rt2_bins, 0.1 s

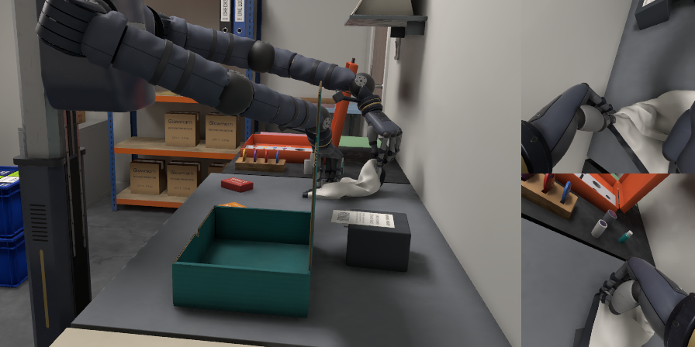R 551 240 15, 0 -1 -100, 34 94 -1, 0, tips 15 31 123, 20 44 123, 4 44 123, -12 47 121, -28 49 109. L 706 213 92, 0 0 -100, -62 79 0, 0, tips 15 -40 125, 21 -54 127, 4 -50 127, -13 -47 121, -28 -49 109. Base. Camera 523 -1161 386, -10 97 -24, 99 11 3

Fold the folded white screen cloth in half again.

0 128 128 135 128 128 128 255 128 129 128 128 128 128 128 128 128 128 128 128 128 128 128 128 128 128 128 128 128 255 128 128 128 128 128 128 128 128 128 128 128 128 128 128 128 128 128 128
